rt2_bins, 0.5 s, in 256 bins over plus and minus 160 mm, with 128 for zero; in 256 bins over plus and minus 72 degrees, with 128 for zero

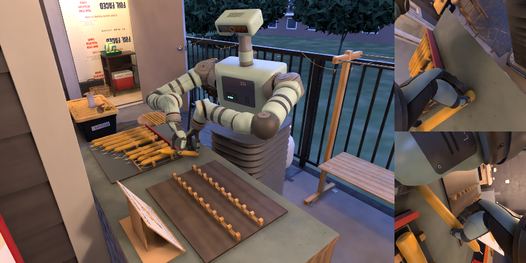R 506 -16 934, 45 -8 -89, 3 100 -8, 15, tips 12 26 104, 16 53 105, 3 53 105. L 392 -21 887, 17 31 -94, -10 95 29, 10, tips 13 -27 105, 18 -49 105, 4 -50 105. Base. Camera 1080 711 1468, -63 -64 -44, -70 71 -4

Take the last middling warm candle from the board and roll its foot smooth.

0 128 136 128 74 124 102 254 128 128 128 128 128 128 128 128 128 129 144 129 74 123 102 243 128 126 128 128 128 128 128 128 128 128 128 128
